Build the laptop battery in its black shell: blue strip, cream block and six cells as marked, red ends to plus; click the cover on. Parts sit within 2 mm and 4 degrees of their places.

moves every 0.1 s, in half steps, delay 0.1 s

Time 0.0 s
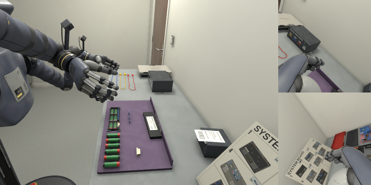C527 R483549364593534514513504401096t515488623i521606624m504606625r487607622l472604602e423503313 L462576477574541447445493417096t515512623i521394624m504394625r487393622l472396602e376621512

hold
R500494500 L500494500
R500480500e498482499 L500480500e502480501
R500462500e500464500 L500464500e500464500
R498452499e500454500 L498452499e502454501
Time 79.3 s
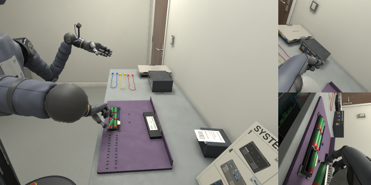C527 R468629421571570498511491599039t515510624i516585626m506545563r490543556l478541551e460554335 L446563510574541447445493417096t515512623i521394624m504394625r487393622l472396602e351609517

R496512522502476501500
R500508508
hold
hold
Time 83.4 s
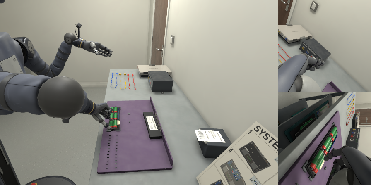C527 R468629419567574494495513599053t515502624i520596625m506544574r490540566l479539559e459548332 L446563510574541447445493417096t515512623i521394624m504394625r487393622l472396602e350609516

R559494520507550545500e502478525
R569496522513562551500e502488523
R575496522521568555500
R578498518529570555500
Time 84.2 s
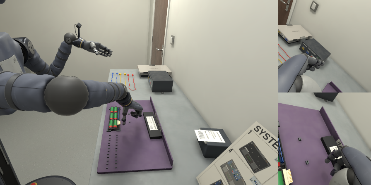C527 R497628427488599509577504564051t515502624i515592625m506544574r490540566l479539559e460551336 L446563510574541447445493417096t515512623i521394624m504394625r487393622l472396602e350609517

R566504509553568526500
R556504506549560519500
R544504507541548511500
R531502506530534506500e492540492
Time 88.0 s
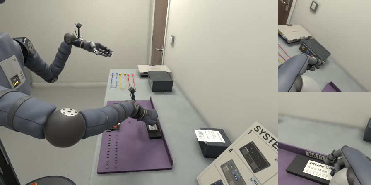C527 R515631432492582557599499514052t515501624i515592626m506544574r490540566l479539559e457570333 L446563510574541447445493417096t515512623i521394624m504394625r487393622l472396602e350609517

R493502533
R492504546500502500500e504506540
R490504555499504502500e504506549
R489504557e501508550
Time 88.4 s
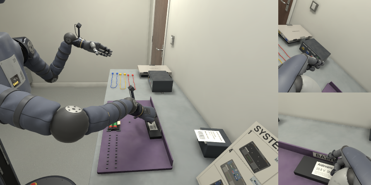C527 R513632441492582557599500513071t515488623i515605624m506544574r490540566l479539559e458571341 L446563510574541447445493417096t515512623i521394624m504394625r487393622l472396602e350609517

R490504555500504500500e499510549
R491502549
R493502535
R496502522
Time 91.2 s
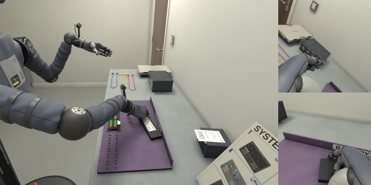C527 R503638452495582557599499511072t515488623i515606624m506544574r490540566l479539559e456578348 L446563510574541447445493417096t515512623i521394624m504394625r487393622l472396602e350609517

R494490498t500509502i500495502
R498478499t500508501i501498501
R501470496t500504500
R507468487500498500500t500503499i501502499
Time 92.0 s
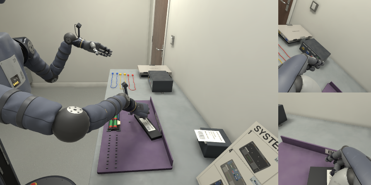C527 R508631441491582556599499517053t515501625i516594627m506544574r490540566l479539559e458571338 L446563510574541447445493417096t515512623i521394624m504394625r487393622l472396602e350609517

R539500438499490502500t500502500i500502499r500499500l500500501e503464466
R528500458499492502500t500507500i500499500m500500499r500500499l500500499e503476482
R514498479t500499500i500500499m500500501r500501500l500501500
Rm500500501
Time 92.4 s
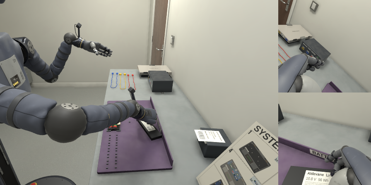C527 R514631431487582556597500523047t515506625i516593627m506543574r490540565l479539559e458565333 L446563510574541447445493417096t515512623i521394624m504394625r487393622l472396602e350609517

Rr500500501l500500501
Rt500501500
Rt500509500i500493501m500500498r500500499l500500499
Rt500501500i500497500m500500499r499500500l501500500
R500502500499498498500t500496500i499500500
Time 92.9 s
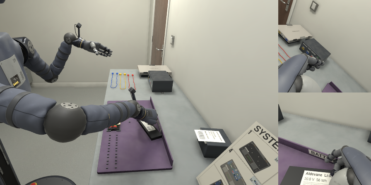C527 R514631431487582556597500523047t515506625i516592626m506543574r490540566l479539559e458565333 L446563510574541447445493417096t515512623i521394624m504394625r487393622l472396602e350609517

R504508501487488495500m500500501r500500501
R506514500473478491500
R510518501466474487500
R508526502468476487500t499502499i500498499
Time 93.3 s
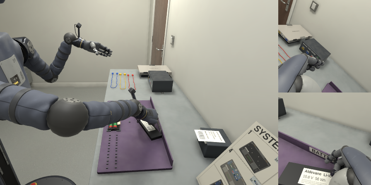C527 R515633431486589543594499533050t515502625i515591626m506543574r490540566l479539560e460561339 L446563510574541447445493417096t515512623i521394624m504394625r487393622l472396602e350609517

R504526501481484493500t499509499i500490499
R501522498492494498500t500510500i500489500
Rt500512500i500488500
Rt500509500i500495500
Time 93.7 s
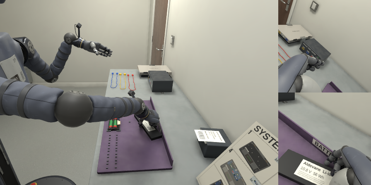C527 R516638431486594531591500542039t515509624i515583625m506543574r490540566l479539560e460562343 L446563510574541447445493417096t515512623i521394624m504394625r487393622l472396602e350609517

R500500500t500502500
Rt500508499i501490499m500500498r500500497l500500498
Rt501515498i502483498m500500497
Rt501516498i502482498m500500497r500500497l500500497
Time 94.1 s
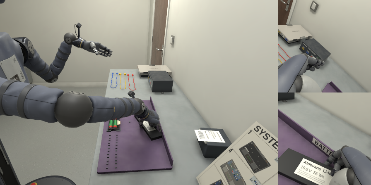C527 R516639430486594531591500542036t515511624i515581625m506543574r490540566l479539559e460562343 L446563510574541447445493417096t515512623i521394624m504394625r487393622l472396602e350609517

Rt501518498i502481497m500500497r500500497
R500500500m500500497r500500497l501501498
R500496500498500499500t501519498m500500497r500500497l501501498
R499478502491500496500m500500497r500500497l500501498
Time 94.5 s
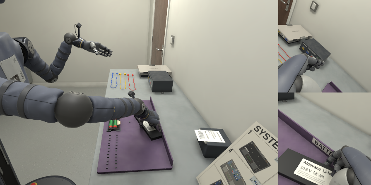C527 R516639430486594531591500542035t515512624i515580625m507543569r490540561l479540556e460562343 L446563510574541447445493417096t515512623i521394624m504394625r487393622l472396602e350609517

R497454505482500491500e505452512
R494426509465500483500m500500497r500501497l500500498e506424531
R485408510454502478500e502404548
R456418519458508481500m500500497l500501498
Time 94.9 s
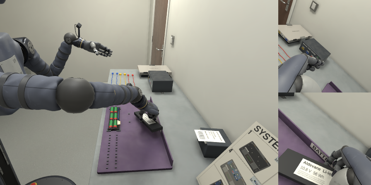C527 R515625431497600508591499541035t515512624i515580625m507543565r490541558l479540553e461548349 L446563510574541447445493417096t515512623i521394624m504394625r487393622l472396602e350609517

R419446526470516488500
R384486532496524499500m500501498r499501499l500501499
R363518534521528508500e499502510
R357546533540530513500e504536491
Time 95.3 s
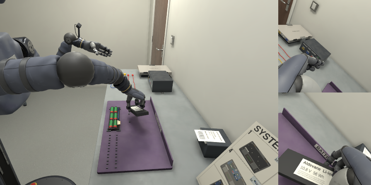C527 R497619437501600500596499529035t515512624i515580625m507544563r490542557l478542552e460540355 L446563510574541447445493417096t515512623i521394624m504394625r487393622l472396602e350609517

R368554529550528513500m500501500r500502499l500500499e507568483
R404546520541520509500e504566485 Le498500499
R443530512528510505500
R476514506514504504500
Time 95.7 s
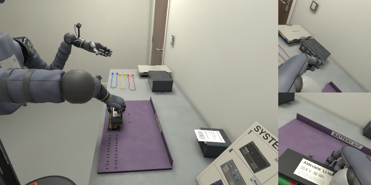C527 R472628444498595530599499512036t515512624i515580625m507545563r490543556l478542551e461550353 L446563510574541447445493417096t515512623i521394624m504394625r487393622l472396602e350609516

hold
hold
hold
R502506499502500507500
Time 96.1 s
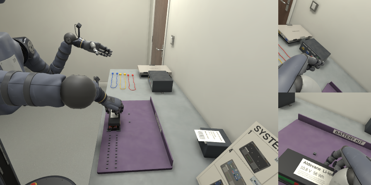C527 R471629444497594534599499511036t515512624i515580625m507545563r490543556l478542551e461554352 L446563510574541447445493417096t515512623i521394624m504394625r487393622l472396602e350609517

R502514499503500511500
R502518499505500512500
R502518499506500510500
R502514499504500507500
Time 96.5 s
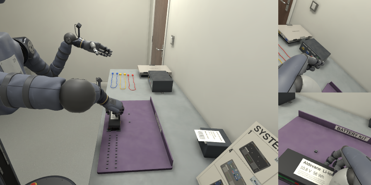C527 R471633444489592537599507511036t515512624i515580625m507545563r490543556l478542551e461556349 L446563510574541447445493417096t515512623i521394624m504394625r487393622l472396602e350609517

R500510500
R499508504
R498506508498500499500
R500504508
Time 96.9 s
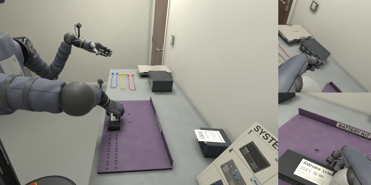C527 R471635445488592538599508511036t515512624i515580625m507545563r490543556l478542551e461558350 L446563510574541447445493417096t515512623i521394624m504394625r487393622l472396602e350609517

R500504508498500499500
R498506506496500499500
R499506504494500498500e500492516
R499506502
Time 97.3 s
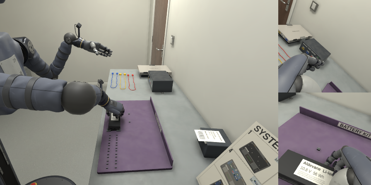C527 R471636446488593535599508511036t515512624i515580625m507545563r490543556l478542551e461558352 L446563510574541447445493417096t515512623i521394624m504394625r487393622l472396602e350609517

R498506499496500499500
R496506499
R492506498500500500500
R491506496501500498500t503519498i501483498
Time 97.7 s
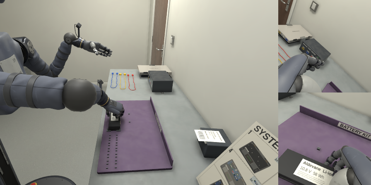C527 R470636446490594534599507511036t514511625i515579625m507545563r490543556l478542551e461558354 L446563510574541447445493417096t515512623i521394624m504394625r487393622l472396602e350609516

R491506496501500496500
R493504496500500494500
R495504495500500492500
R499504496500500494500
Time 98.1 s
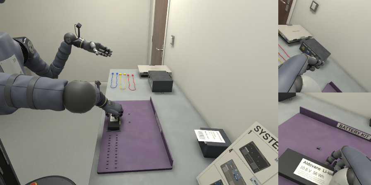C527 R469637446494594534599502511035t515512625i515580625m507545563r490543556l478542551e460558353 L446563510574541447445493417096t515512623i521394624m504394625r487393622l472396602e350609516

R505504497501500496500t501514498i501486498
R502502499500500500500t500505500i500495500
Rt499499500i500501500
R500502500499502504500t499498500i500502500
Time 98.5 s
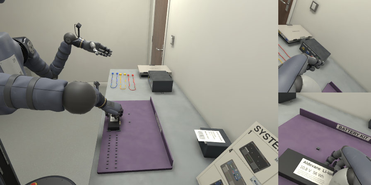C527 R470637445496594534599500511037t516511625i515581625m507545563r490543556l478542551e460559353 L446563510574541447445493417096t515512623i521394624m504394625r487393622l472396602e350609516

Rt500497500i500503500
R500500500500500500500t500496500i500504500
Rt500495500i500506500m500499505r500498504l501498504
Rt500497500m500498507r500499503l500499503
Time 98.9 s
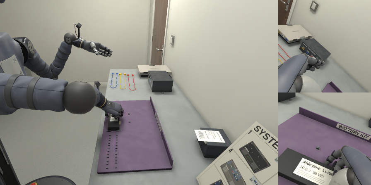C527 R470637445495594534599501511043t515507625i515585625m507545563r490543556l478542551e460559354 L446563510574541447445493417096t515512623i521394624m504394625r487393622l472396602e350609517

R500498500m500498507r500498507l501498506
R500490500m500500506r500499504l500500503
R500480500m500500504r500500504l500500503
R494476498m500501503r500500502l500500502e502478501
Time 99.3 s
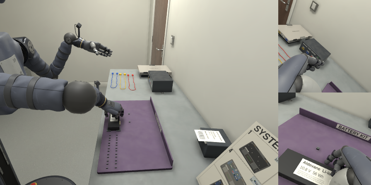C527 R470636445495594534599501511046t515505625i515588625m507543572r490541562l478540557e460559353 L446563510574541447445493417096t515512623i521394624m504394625r487393622l472396602e350609517

R484476498r500500502
R462482496m500500501l501500501
R446490494r500500502l501500501
R454498494r500499501
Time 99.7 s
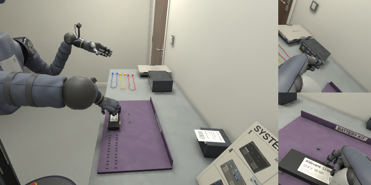C527 R462631445496594534599501511046t515505625i515588625m507544574r490541565l479540559e461556354 L446563510574541447445493417096t515512623i521394624m504394625r487393622l472396602e350609517

R474506497r500499501
R490516499e498508506
R496522499e498510506
R500522500e499510504
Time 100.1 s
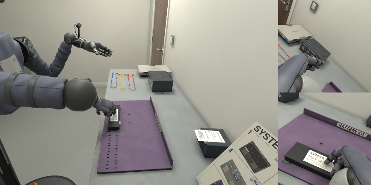C527 R459633444496594534599501511046t515505625i515588625m507543574r490540566l479539559e460557354 L446563510574541447445493417096t515512623i521394624m504394625r487393622l472396602e350608516

R499528498
R501532498
R502534499
R502532501
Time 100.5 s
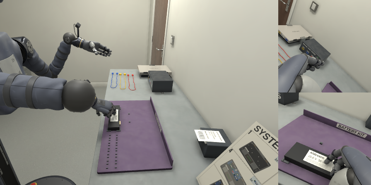C527 R459634444499593536599497511046t515505625i516588625m507543574r490540566l479539559e460559355 L445563509574541447445493417096t515512623i521394624m504394625r487393622l472396602e350609516

hold
hold
R500518500
R501500498495498511500i499501501
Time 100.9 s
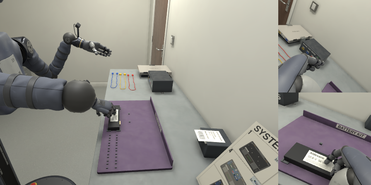C527 R459634444500593536599496510046t515505625i516588625m507543574r490540566l479539559e460559355 L445563509574541447445493417096t515512623i521394624m504394625r487393622l472396602e350609516

R505468495485492509500e505450497
R509432488473482501500t499495500i498504501e503412505
R508402477453468492500t500488500i500512500e494378515 Le499498498
R509394467435456481500
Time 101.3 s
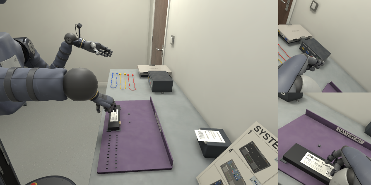C527 R461622441497599515597499523055t515499625i514595626m507543574r490540566l479539559e460543357 L447563510574541447445493417096t515512623i521394624m504394625r487393622l472396602e350608516

R508412463429450473500
R511430466431452470500
R510454471447462474500e472432534
R505470481468474479500e480456522
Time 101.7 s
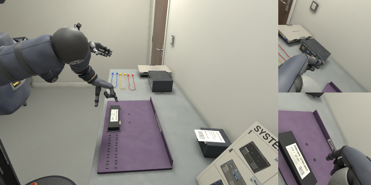C527 R463606432519594471584500554064t515493625i515601625m507543574r490540566l479539559e455522364 L446563510574541447445493417096t515512623i521394624m504394625r487393622l472396602e350609517

R501486488485488488500e489478512
R502496494495496497500
hold
hold
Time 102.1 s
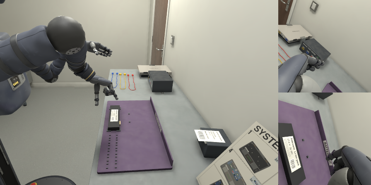C527 R464604430525590466581500559064t515493625i515601625m507543574r490540566l479539559e453519365 L446563510574541447445493417096t515512623i521394624m504394625r487393622l472396602e350609517

hold
hold
R498500499
hold
hold
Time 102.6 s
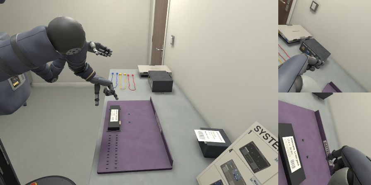C527 R464604430525591466581500559064t515493625i515601625m507543574r490540566l479539559e453520365 L446563510574541447445493417096t515512623i521394624m504394625r487393622l472396602e350609517

hold
hold
hold
hold
